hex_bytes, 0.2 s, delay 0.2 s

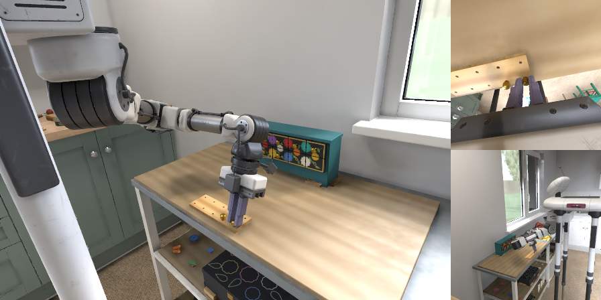R -7 385 516, -24 94 -24, 70 0 -71, 13. Base. Camera 427, -3 36 93, 100 8 0

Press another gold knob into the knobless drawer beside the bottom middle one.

81B81975381188E816FFD800800800
